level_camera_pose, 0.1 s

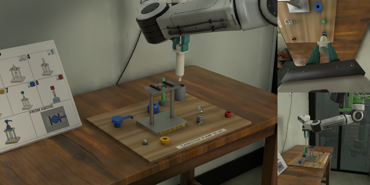R 140 451 1560, -1 100 1, -72 -1 70, 28. Base. Camera 663, -1 37 93, 100 1 0
R535613640499600501428499570028 B500500500

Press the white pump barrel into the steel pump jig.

R532603631500600500428500570018
